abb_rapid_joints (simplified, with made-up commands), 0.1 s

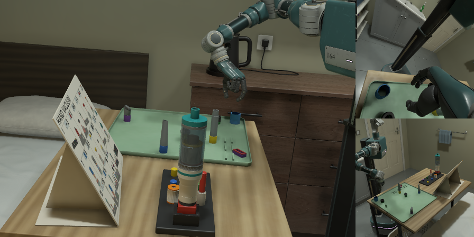R joints 78 109 -106 114 116 -81 -124, 191 -404 128, 1 0 -100, -48 88 0, 37, tips 15 21 124, 24 72 125, 7 73 125, -10 41 66, -21 39 59. Torso joints 756. Base. Camera 1276 1102 615, -47 -83 -31, -88 47 7
MoveAbsJ [77.6,109.3,-105.5,113.8,116.1,-81.2,-123.6], v10, fine, tool0;
g_MoveTo 36.7;
Set_thumb [14.9,20.9,124.5];
Set_index [23.8,72.4,125.0];
Set_middle [6.7,72.8,125.3];
Set_ring [-10.1,40.7,66.2];
Set_little [-21.0,39.4,59.3];
Set_torso [755.6];
Set_base [0.0,0.0,0.0];

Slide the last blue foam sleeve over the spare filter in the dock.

MoveAbsJ [74.7,110.3,-109.2,110.6,112.1,-81.2,-135.5], v300, fine, tool0;
g_MoveTo 36.9;
Set_thumb [15.0,20.3,124.5];
Set_index [23.8,72.7,125.0];
Set_little [-20.9,39.5,59.2];
